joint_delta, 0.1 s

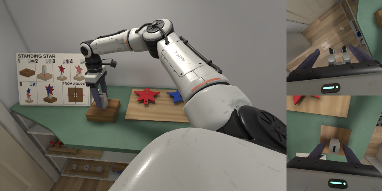R joints -66 137 45 60 119 -76 -18, 565 -431 88, 0 0 -100, -41 91 0, 76. L joints 119 12 -88 77 117 -104 69, 440 25 302, 0 0 -100, 0 -100 0, 128. Torso joints 343. Base. Head -60 35. Camera 114 -76 490, 41 -71 -57, -86 -50 0

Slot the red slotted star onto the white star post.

R517501505496500478471536 L500500500501500500500500 E501500
